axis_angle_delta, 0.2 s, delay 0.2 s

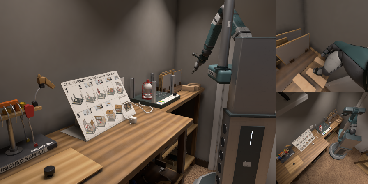R 605 194 153, 4 44 -90, 95 -29 -10, 34, tips 15 13 124, 15 80 125, 7 44 74. Base. Camera -1246 591 471, 96 5 -27, 6 -100 0

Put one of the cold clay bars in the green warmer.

position: 3.3 -3.6 -4.1; rotation: -0.42 0.33 -0.85 3.2; gripper: 3.4; thumb: 0.0 0.0 0.0; middle: 0.0 0.0 0.0
base: 0.0 0.0 0.0
